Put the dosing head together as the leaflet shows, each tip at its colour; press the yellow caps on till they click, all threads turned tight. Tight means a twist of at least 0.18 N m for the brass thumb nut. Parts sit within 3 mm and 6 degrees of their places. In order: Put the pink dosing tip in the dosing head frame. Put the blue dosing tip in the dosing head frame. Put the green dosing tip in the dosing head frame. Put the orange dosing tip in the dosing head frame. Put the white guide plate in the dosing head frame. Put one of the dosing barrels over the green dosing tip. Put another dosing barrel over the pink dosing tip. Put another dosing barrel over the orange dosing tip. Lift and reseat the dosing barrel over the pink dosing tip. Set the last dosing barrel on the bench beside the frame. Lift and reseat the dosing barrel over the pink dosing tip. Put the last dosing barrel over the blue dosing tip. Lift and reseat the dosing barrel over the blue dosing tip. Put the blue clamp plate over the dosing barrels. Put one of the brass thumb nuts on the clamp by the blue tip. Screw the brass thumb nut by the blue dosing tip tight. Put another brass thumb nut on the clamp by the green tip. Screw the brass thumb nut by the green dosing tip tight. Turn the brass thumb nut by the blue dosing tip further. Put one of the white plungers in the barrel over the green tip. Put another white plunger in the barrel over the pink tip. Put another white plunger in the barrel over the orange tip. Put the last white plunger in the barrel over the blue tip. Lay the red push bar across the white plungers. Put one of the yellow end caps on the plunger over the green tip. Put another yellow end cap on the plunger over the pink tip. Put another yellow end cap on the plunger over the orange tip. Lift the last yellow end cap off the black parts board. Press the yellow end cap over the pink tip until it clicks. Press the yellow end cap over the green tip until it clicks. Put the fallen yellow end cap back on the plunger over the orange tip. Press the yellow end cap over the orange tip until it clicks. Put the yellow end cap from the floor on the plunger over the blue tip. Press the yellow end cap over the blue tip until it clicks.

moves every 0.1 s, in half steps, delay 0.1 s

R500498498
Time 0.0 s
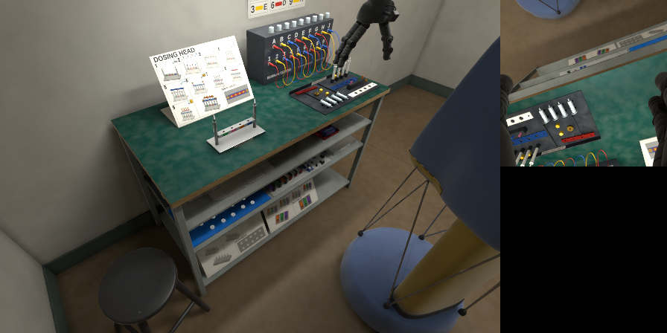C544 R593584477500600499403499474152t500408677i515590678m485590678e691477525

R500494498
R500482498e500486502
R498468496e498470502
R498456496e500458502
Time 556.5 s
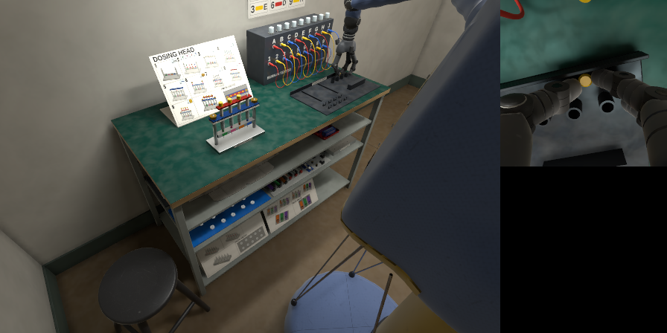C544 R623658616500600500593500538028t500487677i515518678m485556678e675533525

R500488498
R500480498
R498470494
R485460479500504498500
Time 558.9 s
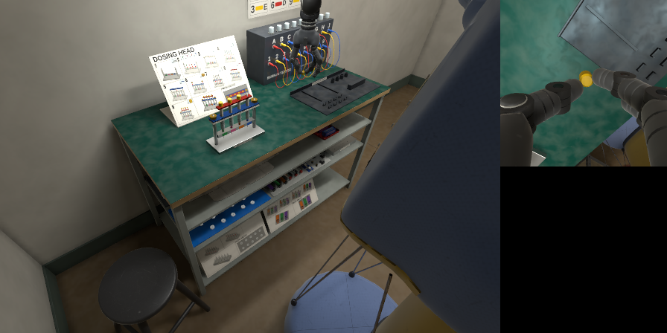C544 R552624542500600499594500467027t500488676i515519678m485556678e653508525

R432476424498522502500e444490503
R430476424498522502500e440488501
R430476426500522500500e430460490
R430476424500522500500e427460488
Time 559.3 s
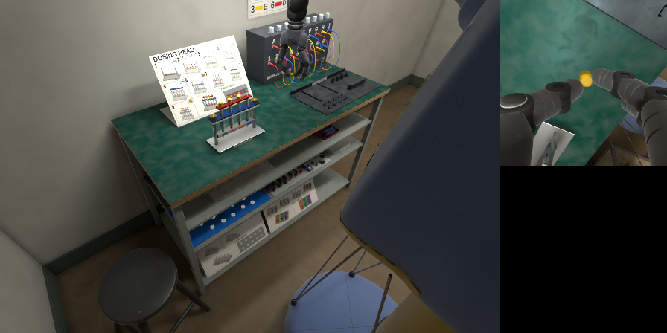C544 R536619525499600498587500451027t500488676i515519678m485556678e639502524

R430476424498522500500e430476490
R428478424498520500500
R428478424500520502500
R430478424500520502500
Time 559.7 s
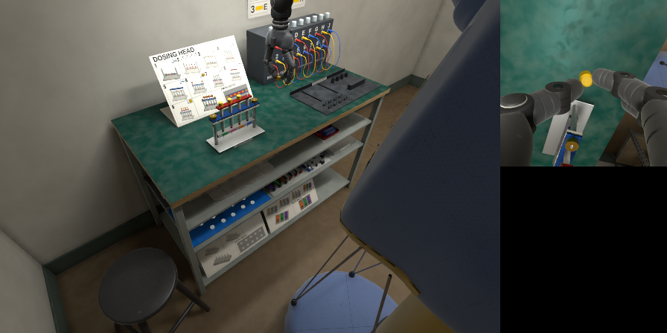C544 R520614508500600498578499437027t500488676i515519678m485556678e622497522

R432480424498518500500e427496488
R428482422498516500500e419486480
R428484424498516500500e420464468
R432486426500514500500e424466466
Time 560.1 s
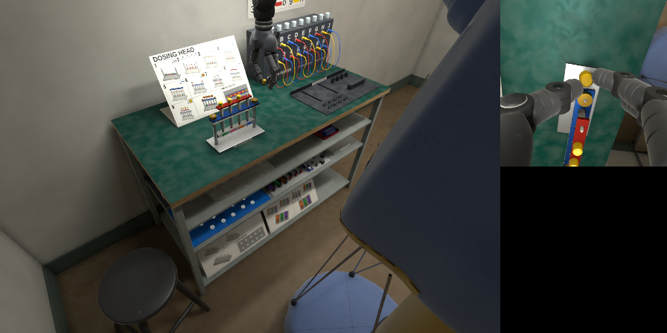C544 R504611492500600498568499427027t500488676i515519678m485556678e604492516

R440490433500512500500e433488474
R456500454500508502500e453508487
R473508473500504502500e472514496
R491508487e488512501
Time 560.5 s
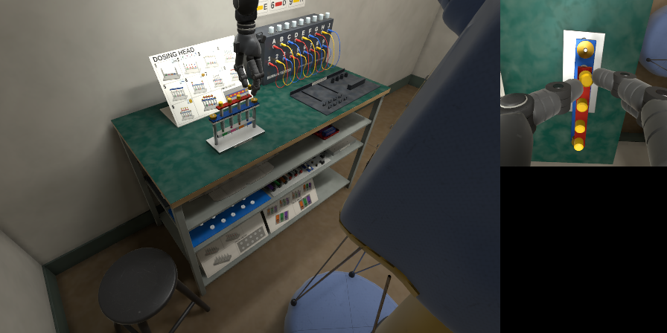C544 R492610480499600498562499422027t500488676i515519678m485556678e592490512

R498502494
hold
hold
hold
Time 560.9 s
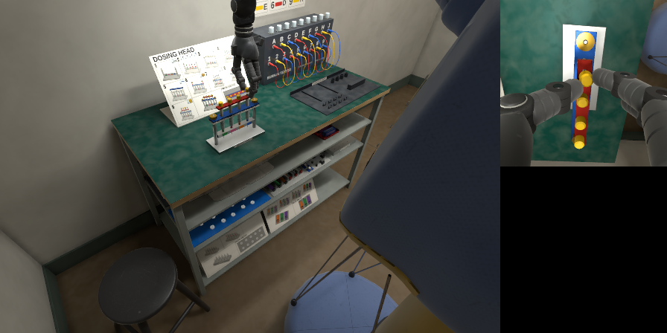C544 R491611479499600498562499422027t500488676i515519678m485556678e592491512

hold
R500498498
R500500498
hold
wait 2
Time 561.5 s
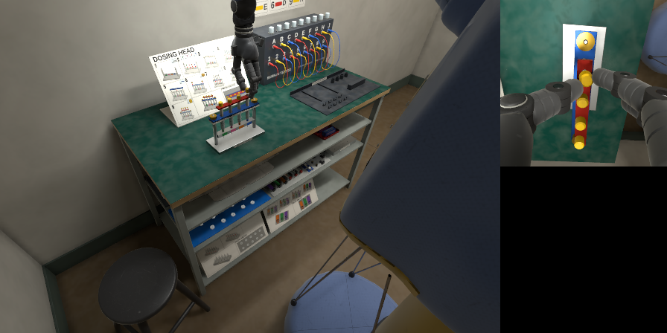C544 R491611479499600498562499422027t500488676i515519678m485556678e592491512

R498498498498502496500
R496502500495502486500
R496504500495500486500
R496504498496500492500
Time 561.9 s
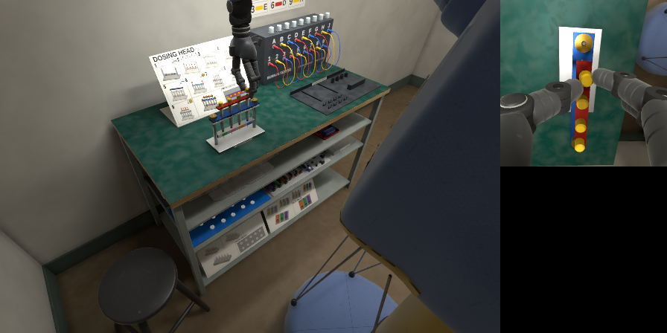C544 R491612479506600494561492422027t500488676i515519678m485556678e587492510

R500502498
R502502498
R502504498
R500506496
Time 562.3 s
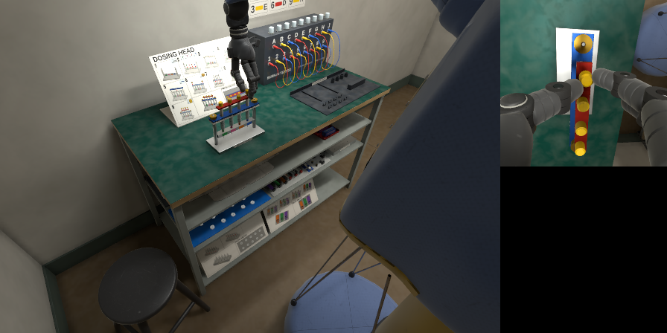C544 R491613480507600494561491421027t500488676i515519678m485556678e586492510

R498506496
R498508496
R500506498
hold
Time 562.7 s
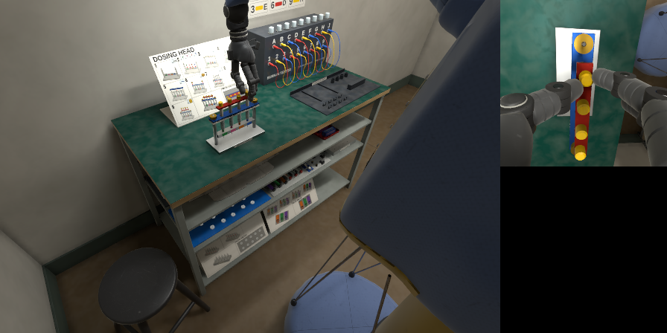C544 R491616479507600494561491421027t500488676i515519678m485556678e585494511

hold
hold
Rt500499500i500499500m500491500
R500496496m500488500
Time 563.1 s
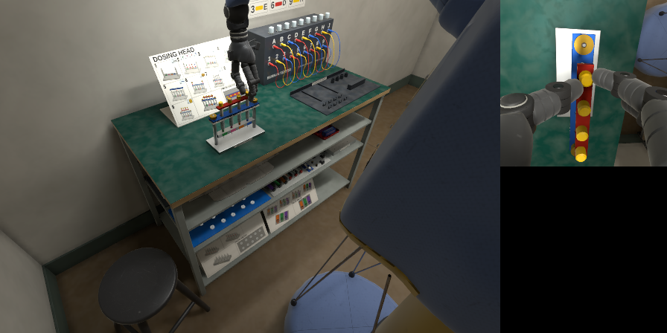C544 R491616479507600494561491421027t500488676i515519678m485555678e585494511

R500494496m500488500
R500490496m500488500
R500476496502500502500m500488500
R504462494506500504500m500488500
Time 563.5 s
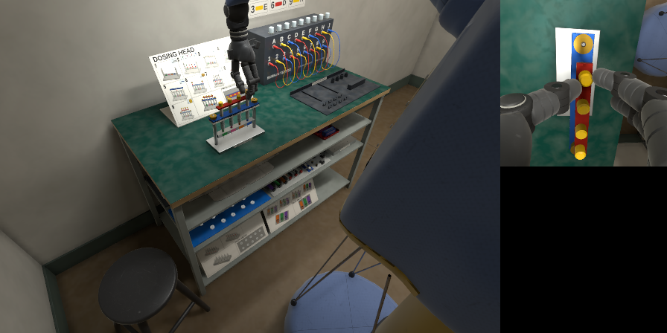C544 R491613479507600494561491421020t500486677i515519679m485540678e586492510

R521466485513498513500m500488500
R533482474521498519500m500488500e548476507
R536498472523500519500t500502499i500497499m500499500e538484506
R525508477517500517500t500507497i500493498m500499499e524496507
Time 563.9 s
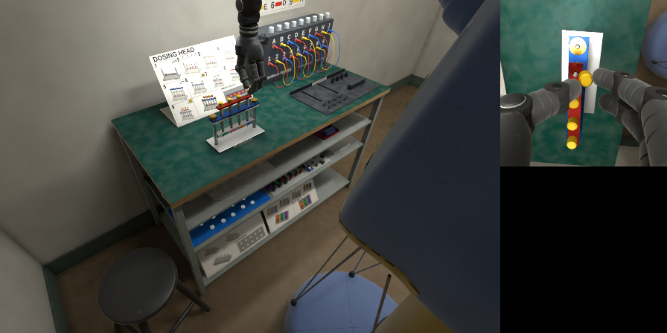C544 R497609476494600508562510422014t500486676i515519679m485527678e594487511

R513508487510500509500m500502499
Rt500504499i500495499m500501500
R498500498500500500500t500502500
R500498498t500501500m500502500
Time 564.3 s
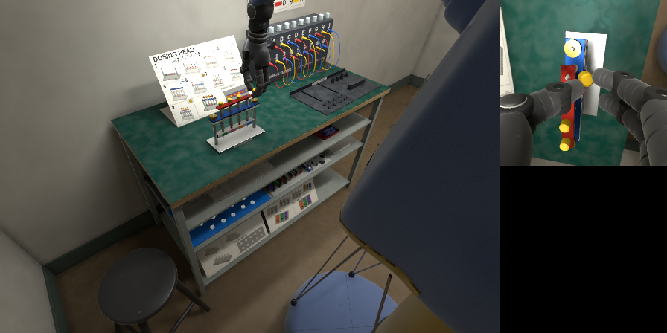C544 R498611475490599512561516422013t500488676i515519679m485529678e596487511

Ri500495498
R496502496i500496498
R492510498t500501500
R494514498i500497499m500501501
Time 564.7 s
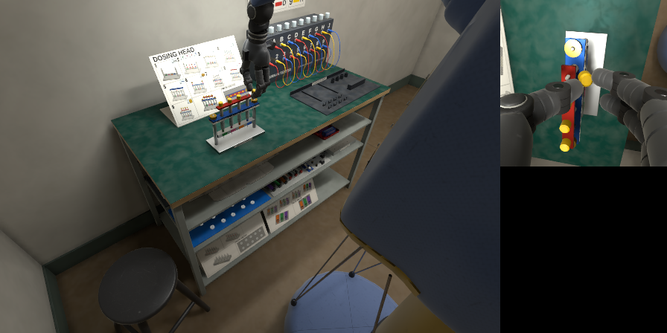C544 R498612475490599512561515422014t500488676i515518678m485531677e595488511

R498514498t500501500
R502518498
R502522498
R500520496
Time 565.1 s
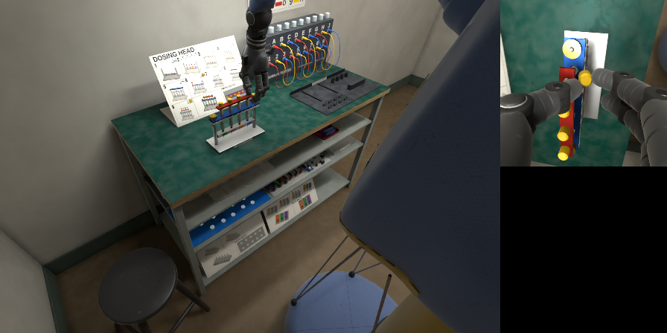C544 R497616475490599512561515422015t500487677i515518678m485532678e594490512

R500514496
R500512498
Rt500499501
Rt500499501
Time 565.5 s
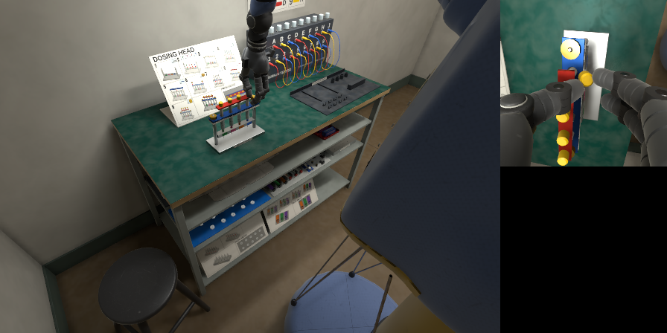C544 R497617475490599513561516422014t500489676i515519679m485532678e593491513

R500508498
R500492498t500499501
R502476498
R500466498i500497499e512480495
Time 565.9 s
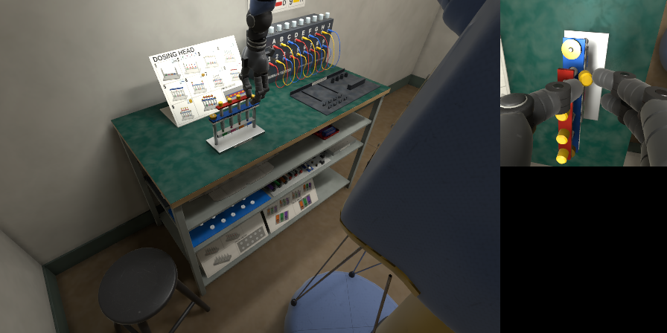C544 R497615475490599512561516422015t500487677i515518679m485532678e594490512

R496464492
R470476470
R446490453
R460498466
